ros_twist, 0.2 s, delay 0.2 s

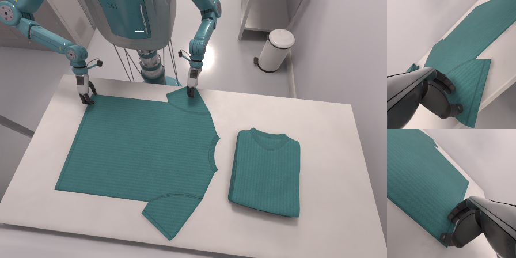R 410 -186 23, 0 0 -100, 100 0 0, 36, tips 15 22 124, 21 72 125, 4 73 125. L 307 320 26, 1 0 -100, -100 0 -1, 36, tips 15 -22 124, 21 -72 125, 4 -73 125. Base. Camera 884 389 860, -39 -4 -92, -12 99 1

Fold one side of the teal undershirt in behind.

right_twist: {linear: {x: 0.000, y: 0.000, z: 0.000}, angular: {x: 0.00, y: 0.00, z: 0.00}}
right_gripper: {position: 0.036}
right_thumb: {thumb_x: 0.000, thumb_y: 0.000, thumb_z: 0.000}
right_index: {index_x: 0.000, index_y: 0.000, index_z: 0.000}
right_middle: {middle_x: 0.000, middle_y: 0.000, middle_z: 0.000}
left_twist: {linear: {x: 0.002, y: 0.000, z: -0.001}, angular: {x: 0.00, y: 0.00, z: 0.00}}
left_gripper: {position: 0.036}
left_thumb: {thumb_x: 0.000, thumb_y: 0.000, thumb_z: 0.000}
left_index: {index_x: 0.000, index_y: 0.000, index_z: 0.000}
left_middle: {middle_x: 0.000, middle_y: 0.000, middle_z: 0.000}
cmd_vel: {linear: {x: 0.000, y: 0.000}, angular: {z: 0.00}}
